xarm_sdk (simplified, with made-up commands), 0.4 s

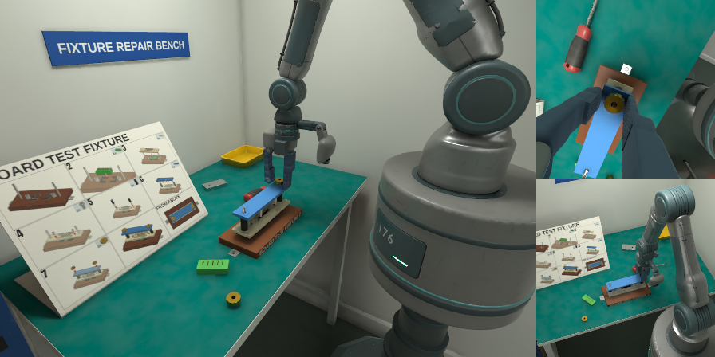R 302 -292 109, 1 -1 -100, -70 72 -1, 38. Base. Camera 589 408 483, -29 -85 -43, -95 32 0
arm.set_servo_cartesian([301.9, -291.8, 109.3, -179.6, 0.0, -135.8])
arm.set_gripper_position(354)
base.move(0.0, 0.0, 0.0)

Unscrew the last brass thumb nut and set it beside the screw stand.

arm.set_servo_cartesian([317.1, -291.0, 109.9, -179.7, 0.1, -190.3])
base.move(-0.1, -0.1, 0.0)
